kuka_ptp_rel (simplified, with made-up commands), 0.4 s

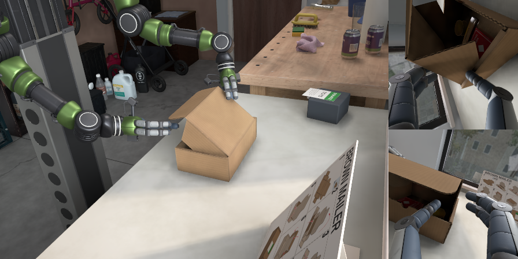R joints -1 -25 83 103 -45 -52, 435 -118 139, 99 16 3, 13 -91 40, 47, tips 0 -33 145, 12 32 147, -12 31 146. L joints 7 3 79 26 -71 -80, 548 110 121, 40 -83 -39, -10 38 -92, 54, tips 0 33 145, 12 -40 147, -12 -38 147. Torso joints 791. Base. Camera 883 -858 607, -39 78 -49, 91 40 -8

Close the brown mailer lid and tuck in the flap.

R: PTP_REL {A1 -14.05, A2 -6.75, A3 12.94, A4 -31.07, A5 18.67, A6 33.01}
L: PTP_REL {A1 0.05, A2 0.08, A3 -0.18, A4 0.03, A5 0.06, A6 -0.09}
L: GRIP(84.8)
L: SET_thumb({thumb_x 0.0, thumb_y 5.2, thumb_z -1.0})
L: SET_index({index_x 0.0, index_y 1.0, index_z 0.1})
